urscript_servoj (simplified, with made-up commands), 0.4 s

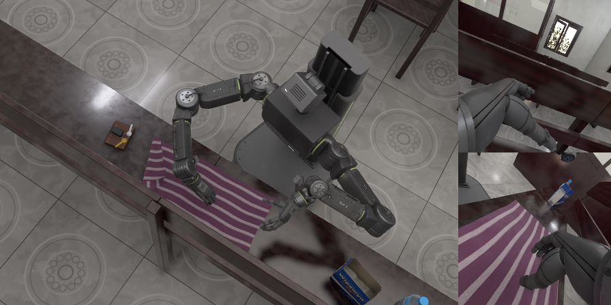R joints 88 31 -86 84 118 -72 -60, 511 -43 85, 2 0 -100, -30 95 -1, 47, tips 13 9 105, 18 69 106, 3 70 105, -11 69 102, -23 72 92. L joints 118 76 -78 133 64 -68 127, 478 213 379, 61 -67 -43, -76 -64 -8, 81, tips 13 10 103, 18 -89 104, 3 -89 105, -11 -90 102, -24 -88 86. Torso joints 272. Camera 1048 469 2161, -32 -26 -91, -74 67 7
right: servoj([1.5376, 0.5474, -1.5048, 1.4643, 2.0666, -1.2490, -1.0419])
right: rq_move(105)
right: set_thumb([0.013, 0.009, 0.105])
right: set_index([0.018, 0.069, 0.106])
right: set_middle([0.003, 0.070, 0.105])
right: set_ring([-0.011, 0.069, 0.102])
right: set_little([-0.023, 0.072, 0.092])
left: servoj([2.0632, 1.3199, -1.3669, 2.3238, 1.1224, -1.1818, 2.2104])
left: rq_move(0)
left: set_thumb([0.013, 0.010, 0.103])
left: set_index([0.018, -0.089, 0.104])
left: set_middle([0.003, -0.089, 0.105])
left: set_ring([-0.011, -0.090, 0.102])
left: set_little([-0.024, -0.088, 0.086])
set_torso([0.272])

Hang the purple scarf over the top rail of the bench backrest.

right: servoj([1.5453, 0.5093, -1.5224, 1.4331, 2.0919, -1.2588, -1.0701])
right: set_middle([0.003, 0.069, 0.105])
right: set_ring([-0.010, 0.069, 0.102])
right: set_little([-0.023, 0.071, 0.092])
left: servoj([2.0621, 1.3215, -1.3674, 2.3254, 1.1209, -1.1799, 2.2111])
